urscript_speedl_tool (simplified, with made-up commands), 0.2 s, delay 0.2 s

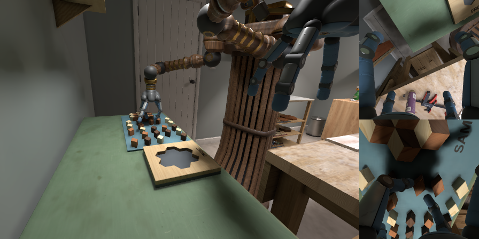R -175 316 1039, 0 100 0, 95 0 -30, 39, tips 0 -30 179, 146 0 157, 0 29 179, -146 0 158. L 246 42 315, 0 100 0, -59 0 81, 195, tips 0 110 179, 110 0 179, 0 -110 179, -110 0 179. Base. Camera 377, 1 30 95, 100 -4 0

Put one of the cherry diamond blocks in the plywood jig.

right: speedl(in_tool([0.000, -0.001, 0.011, 0.00, 0.00, 0.00]), a=5)
right: rq_move(204)
right: set_thumb([0.000, 0.000, 0.000])
right: set_index([0.000, 0.000, 0.000])
right: set_middle([0.000, 0.000, 0.000])
right: set_ring([0.000, 0.000, 0.000])
left: speedl(in_tool([0.000, 0.000, 0.000, 0.00, 0.00, 0.00]), a=5)
left: rq_move(0)
left: set_thumb([0.000, 0.000, 0.000])
left: set_index([0.000, 0.000, 0.000])
left: set_middle([0.000, 0.000, 0.000])
left: set_ring([0.000, 0.000, 0.000])
set_base([0.000, 0.000, 0.00])
